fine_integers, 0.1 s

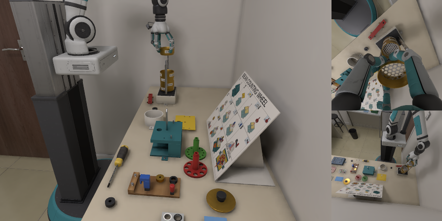R 407 243 307, 0 0 -100, 100 -4 0, 88, tips 0 -14 147, 22 -8 146, 42 57 145, -42 58 145, -22 -8 146. Base. Camera 517 -1007 525, -6 90 -44, 100 6 -1
40736,24329,30717,22654,21713,26,8782,0,-1361,14661,2215,-807,14575,4228,5674,14542,-4221,5755,14533,-2246,-826,14618,0,0,0

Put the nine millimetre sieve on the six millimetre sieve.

40666,24303,27316,22652,21709,10,7284,0,-1106,14599,1677,-419,14296,3600,4955,14576,-3472,4953,14566,-1699,-535,14375,-6,0,-1
